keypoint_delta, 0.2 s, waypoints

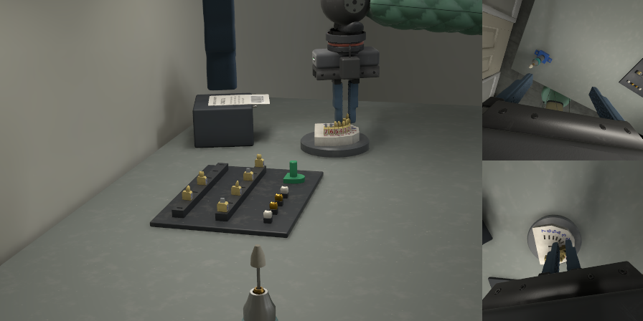R 175 380 1403, 0 100 0, 100 0 9, 13. L -19 119 627, 0 100 0, -1 0 100, 110. Base. Camera 437, -1 31 95, 100 4 0

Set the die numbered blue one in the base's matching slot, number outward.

R500505500513500501488500498 L500500500 B500500500
